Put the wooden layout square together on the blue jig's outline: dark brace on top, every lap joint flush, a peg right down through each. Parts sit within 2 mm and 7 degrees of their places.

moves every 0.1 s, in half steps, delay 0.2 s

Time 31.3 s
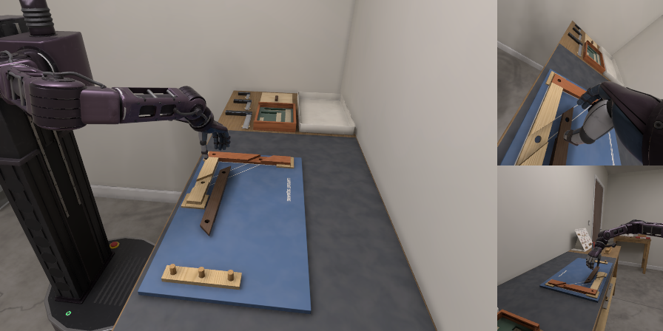C532 R474610446502600498543500590050t512508604i517570605m504571605r489570602l477572592e415552384

R504504483500534500500
R508506472500554500500t500505500i500495500m500495500
R508506465502566501500t500504500i500498500m500499500
R510506464502572501500t501513498i500494499m500497499
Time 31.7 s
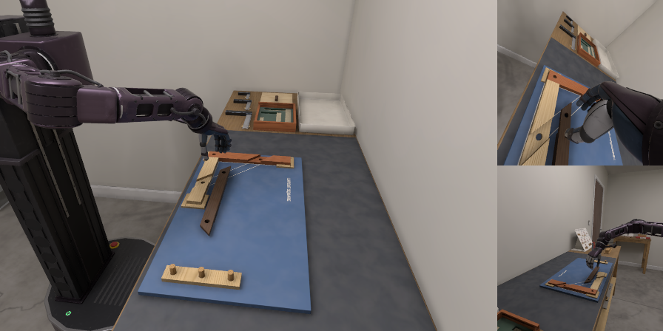C532 R475611443502600498557500582042t512512605i517566605m504566605r489566602l477567592e414551383

R510506464502574501500t500504500i500497500
R510506464503576500500t500498500i500501500m499500500
R510510461501576498500
R511520462501576498500e506512505
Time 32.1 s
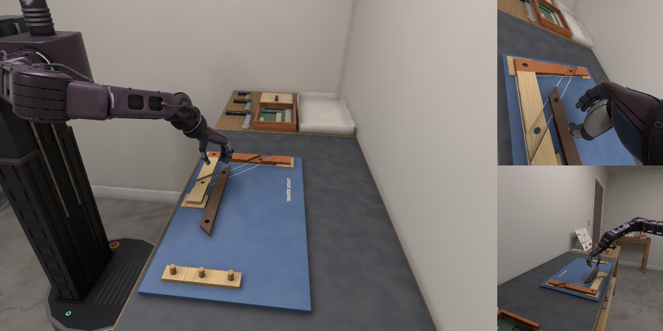C532 R477612434500600499592501539032t513518604i517562605m504564605r489565602l477567592e411547380

R511532465500572500500t500498500e514516512
R507546477500550500500
R503554487500526500500
R500540497500510500500
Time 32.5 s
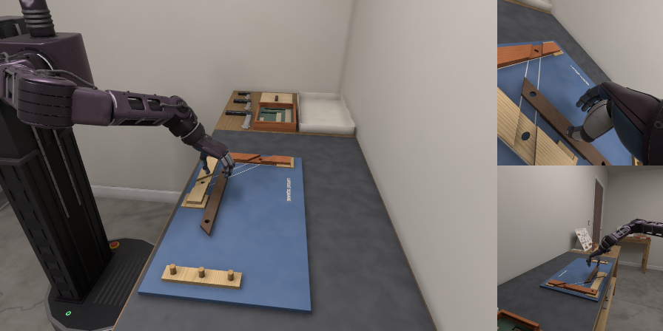C532 R479617428500600500600500496038t512515604i517565605m503565605r489565602l477567592e412550381

R499516502
hold
hold
hold
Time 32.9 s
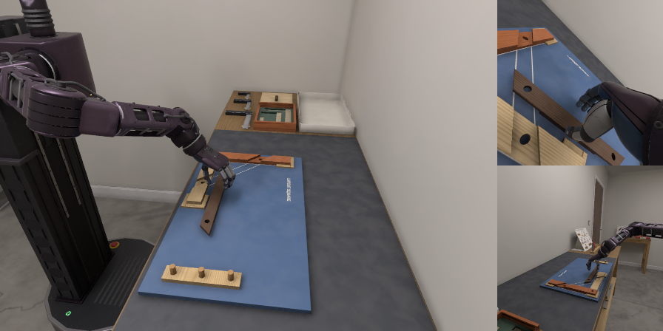C532 R480624426500600500599500488038t512514604i517565605m503565605r489565602l477567592e414555382

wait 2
R497516500
R497534497
R498542499
R499534502
R499520502
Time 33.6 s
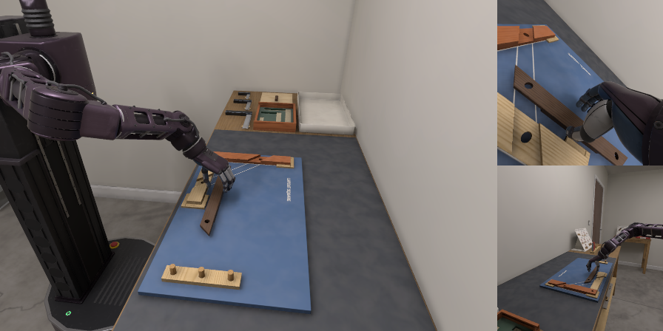C532 R480627426500600500599500489038t512514604i517565605m503565605r489565602l477567592e414557382

hold
hold
Rt500506500i500494500m500494500r500494500l500494500
Rt500512500i500488500m500488500r500488500l500488500
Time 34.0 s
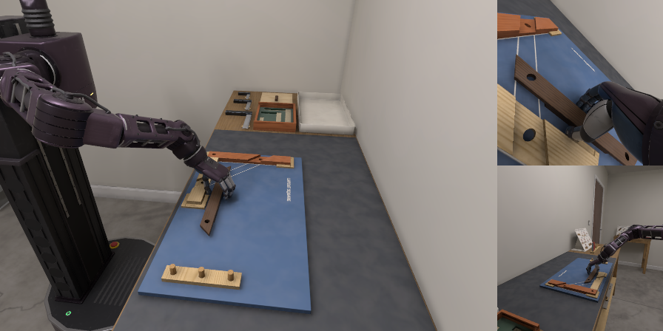C532 R480632426500600500599500489038t512514604i517565605m503565605r489565602l477567592e414560383

Ri500489500m500488500r500489500l500489500
Rt501506499i500498499m501500499r500496500l500496500
Rt502517495i500495498m501500498r501498499
Rt502527490i500490496m501497497r501497499
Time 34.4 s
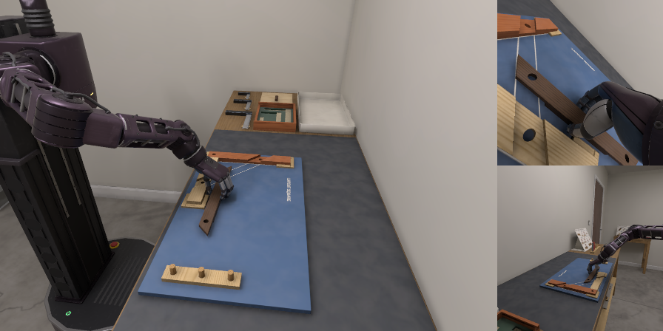C532 R480632426500600500599500489027t513518605i518557606m503557606r489556603l477556592e414560383

Ri500487496m500494498
Rt501525491i499484495m500492498l500498500
hold
hold
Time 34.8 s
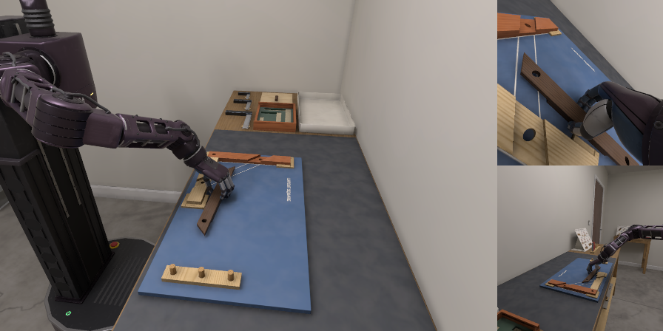C532 R480632426500600500599500489025t514522604i518559605m503559605r490558602l477556592e414560383

hold
R497472503499502502500
R502446504497506500500e503464500
R521436510497520497500
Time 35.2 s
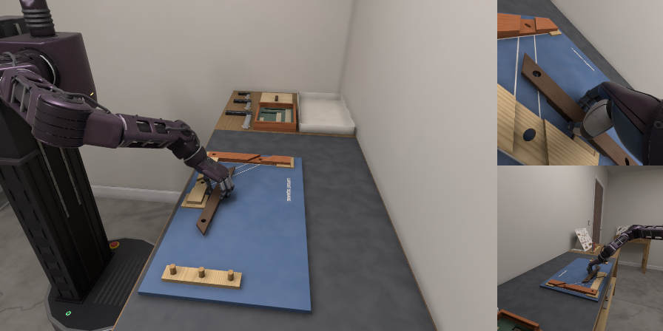C532 R480631426499600500599501488025t514522604i517559605m503558605r490557602l477555592e414559383

R543448518498536493500
R561464536495552490500t500525491
R564480557493562489500e573494606
R550494587491564489500e579482642
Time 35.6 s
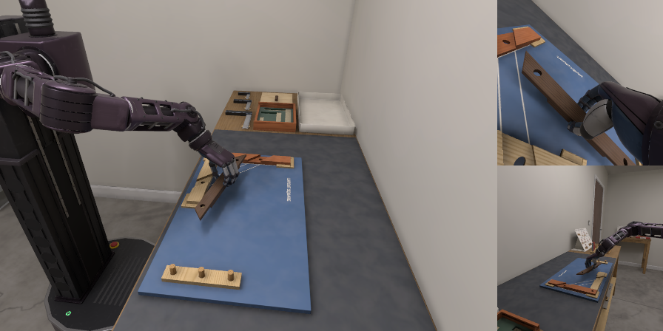C532 R487620429503600497594496466025t514522604i517559605m503558605r490557602l477555592e421554390

R532502608491560489500e569482663
R506514617492548491500e549486662
R487524612495534493500e529494645
R482536574495518496500t499525491e511504598
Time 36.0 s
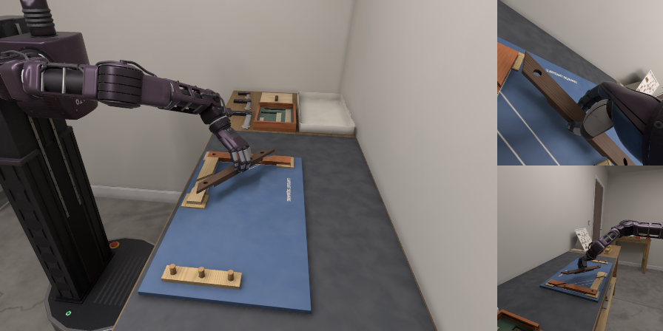C532 R495620445506599491575489434025t514522604i517559605m503558605r490557602l477555592e432552412

R489538538e506520558
R495526512
hold
hold
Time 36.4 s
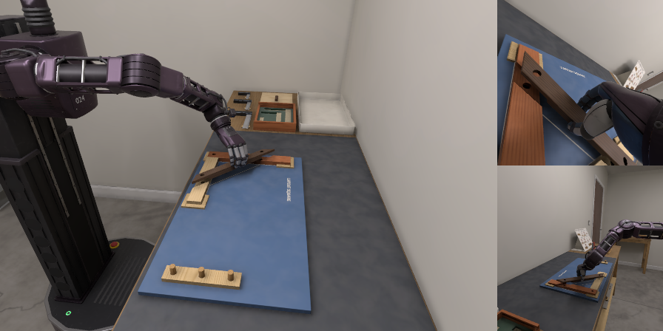C532 R493627458507599488566486426025t513522604i517559605m503558605r490557603l477555592e436553434

hold
hold
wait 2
Rt499525491i501485496r500495498
hold
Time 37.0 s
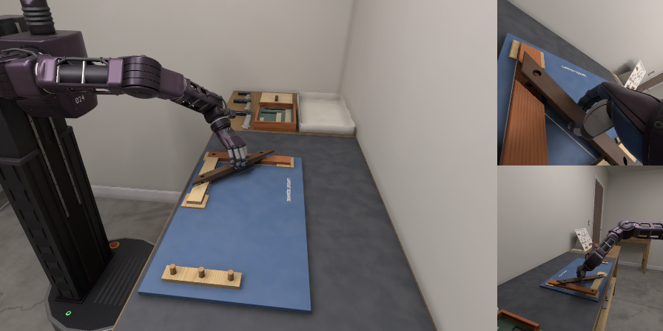C532 R493628458507599488566486427025t513522604i517559605m503558605r490557603l477555592e436554435

R498500499
hold
hold
hold
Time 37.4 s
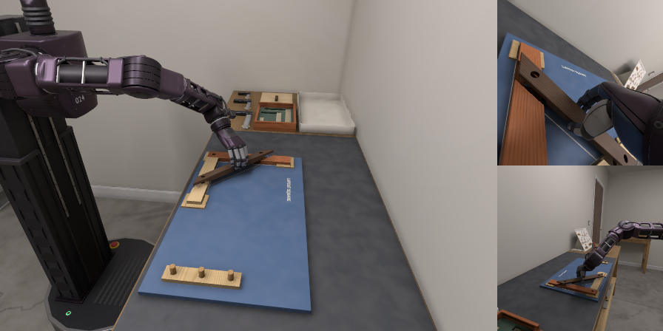C532 R493628458507599488566486427025t512521604i518558605m503558605r489558602l477555592e436554434

R499502502499502502500
R500506503499504502500
R500510503
R500508503
R499506502
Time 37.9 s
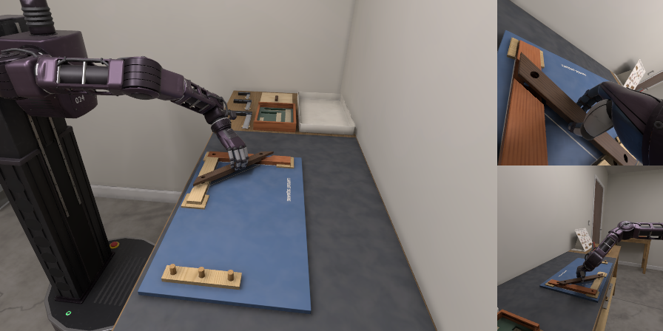C532 R493629458506599487565486426025t512521604i518558605m503558605r489558602l477555592e436556435

R496506502
R495504503
R495502506
R494500508
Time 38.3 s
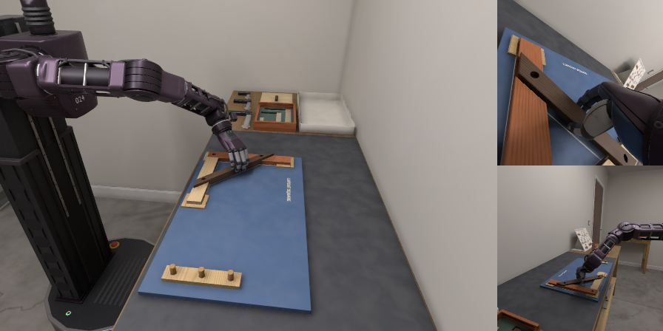C532 R493631458507599487565486425025t512521604i518558605m503558605r489558602l477555592e436557436

R494500508502500501500
R497502503508500506500
R500504500512500510500
R501504498515500513500
